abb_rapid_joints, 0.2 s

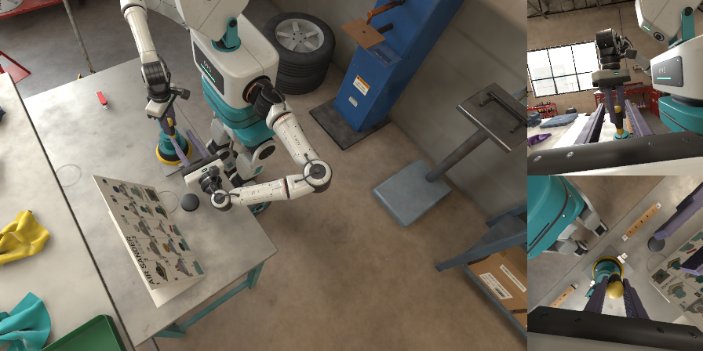R joints 135 -1 -112 92 -43 72 129, 353 64 235, 0 0 -100, 79 61 0, 33. L joints 105 86 -118 113 5 65 -106, 354 177 307, -1 -100 6, -100 1 0, 48. Torso joints 395. Base. Camera 536 782 1203, -33 -34 -88, -82 57 8
T_ROB_R: MoveAbsJ [134.9,-1.4,-111.7,92.5,-43.3,72.1,129.3], vmax, fine, tool0;
T_ROB_R: g_MoveTo 33.2;
T_ROB_L: MoveAbsJ [104.6,86.4,-118.1,113.1,5.4,65.4,-105.8], vmax, fine, tool0;
T_ROB_L: g_MoveTo 47.6;
Set_torso [395.0];
Set_base [0.0,0.0,0.0];

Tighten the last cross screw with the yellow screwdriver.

T_ROB_R: MoveAbsJ [135.0,-0.9,-110.1,91.3,-43.4,74.4,125.2], vmax, fine, tool0;
T_ROB_R: g_MoveTo 0.1;
T_ROB_L: MoveAbsJ [104.6,86.4,-118.1,113.2,5.4,65.4,-105.8], vmax, fine, tool0;
Set_base [-0.1,0.0,0.0];
